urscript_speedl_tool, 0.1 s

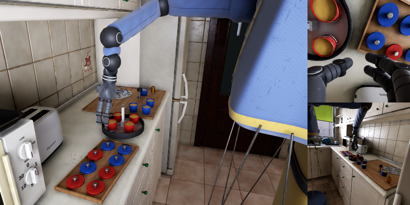R -204 449 880, -14 99 -7, -2 -7 -100, 24, tips 0 -24 177, 15 23 178, -15 22 178. Base. Camera 1462, 2 38 93, 100 -4 0

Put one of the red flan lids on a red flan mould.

speedl(in_tool([0.008, 0.222, 0.070, 0.09, -0.04, 0.56]), a=5)
rq_move(213)
set_thumb([0.000, 0.000, 0.000])
set_index([0.000, 0.000, 0.000])
set_middle([0.000, 0.000, 0.000])
set_base([0.000, 0.000, 0.00])
